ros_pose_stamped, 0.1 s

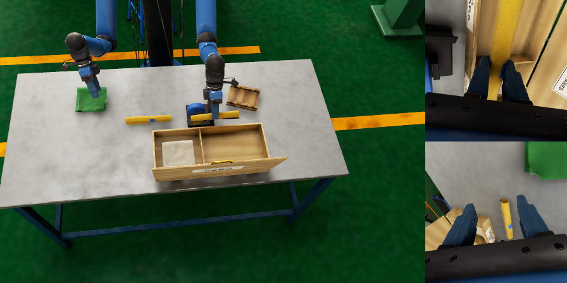R 540 -323 1009, 51 18 -84, -86 4 -51, 60. L 728 163 1024, 46 -2 -89, 89 -4 46, 23. Base. Camera 1534 -88 2312, -46 15 -88, 18 98 8
right_pose: {position: {x: 0.5404, y: -0.3234, z: 1.0086}, orientation: {x: -0.681, y: 0.677, z: -0.121, w: 0.253}}
right_gripper: {position: 0.0599}
left_pose: {position: {x: 0.7281, y: 0.1633, z: 1.0244}, orientation: {x: 0.702, y: 0.672, z: 0.165, w: 0.171}}
left_gripper: {position: 0.0228}
base: {forward: 0.0000, left: 0.0000, turn_left: 0.000}

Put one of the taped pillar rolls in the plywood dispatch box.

right_pose: {position: {x: 0.5398, y: -0.3235, z: 1.0088}, orientation: {x: -0.680, y: 0.677, z: -0.122, w: 0.253}}
left_pose: {position: {x: 0.7513, y: 0.1881, z: 1.0240}, orientation: {x: 0.701, y: 0.670, z: 0.169, w: 0.176}}
left_gripper: {position: 0.0009}
base: {forward: 0.0000, left: 0.0001, turn_left: 0.000}
